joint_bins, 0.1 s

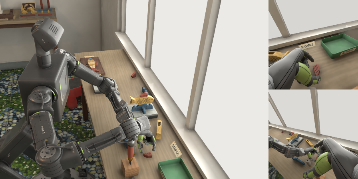R joints 79 72 -70 100 129 -61 7, 448 -228 299, -32 62 -71, 89 46 0, 61, tips 16 -4 124, 15 99 126, 6 44 74, -10 40 66, -21 39 60. L joints 55 7 -81 83 13 -62 107, 537 -122 40, 14 -50 -86, -97 -23 -3, 32, tips 15 -14 125, 15 -79 125, 6 -43 74, -10 -41 66, -22 -39 59. Torso joints 376. Base. Camera 386 -1199 1105, 5 84 -54, 100 -3 4

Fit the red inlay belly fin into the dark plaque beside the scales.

128 128 128 128 128 128 128 162 128 128 128 128 128 128 128 128 128 128 128 128 128 128 128 127 127 128 126 126 130 128 86 128 128 128 128 128 128 128 128 128 128 128 128 128 128 128 128 128 128 128
